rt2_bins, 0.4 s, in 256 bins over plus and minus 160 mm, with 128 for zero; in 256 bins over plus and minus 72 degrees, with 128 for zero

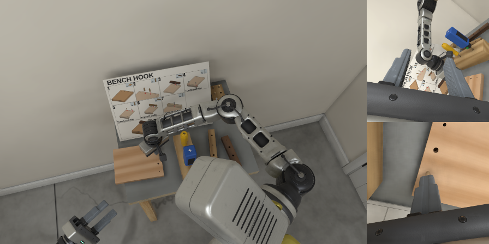R 511 -64 54, 0 0 -100, 8 100 0, 0. L 385 217 323, 0 -100 0, -34 0 -94, 51. Base. Camera 104 177 1253, 32 -31 -90, -70 -71 0

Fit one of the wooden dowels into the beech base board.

0 128 128 111 128 128 128 255 128 128 128 128 128 128 137 128 128 128
